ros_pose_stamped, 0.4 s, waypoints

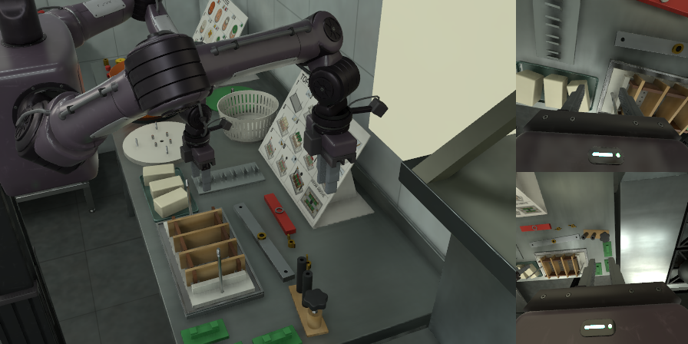R 526 -340 392, 0 1 -100, -1 -100 -1, 24. L 393 122 120, 0 0 -100, 13 -99 0, 64. Base. Camera 123 -1076 1008, 28 77 -58, 94 -35 -2
right_pose: {position: {x: 0.5265, y: -0.3402, z: 0.3918}, orientation: {x: -1.000, y: 0.004, z: 0.001, w: 0.003}}
right_gripper: {position: 0.0236}
left_pose: {position: {x: 0.3934, y: 0.1223, z: 0.1200}, orientation: {x: 0.998, y: 0.066, z: -0.002, w: 0.002}}
left_gripper: {position: 0.0638}
base: {forward: 0.0000, left: 0.0000, turn_left: 0.000}

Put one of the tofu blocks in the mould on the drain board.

right_pose: {position: {x: 0.5253, y: -0.3401, z: 0.3925}, orientation: {x: -1.000, y: 0.004, z: 0.001, w: 0.003}}
left_pose: {position: {x: 0.3312, y: 0.1706, z: 0.0967}, orientation: {x: 0.991, y: 0.132, z: 0.001, w: 0.001}}
left_gripper: {position: 0.0641}
